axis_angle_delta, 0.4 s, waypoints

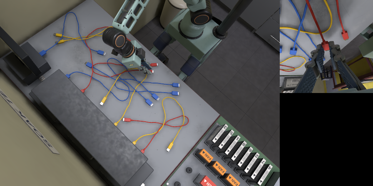R 443 32 882, -37 43 -82, -75 -66 0, 15. Base. Camera 851 229 1786, -31 -15 -94, -69 71 12

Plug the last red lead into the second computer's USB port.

position: 4.7 -0.5 1.0; rotation: 0.04 0.02 -1.00 24.5; gripper: 0.0
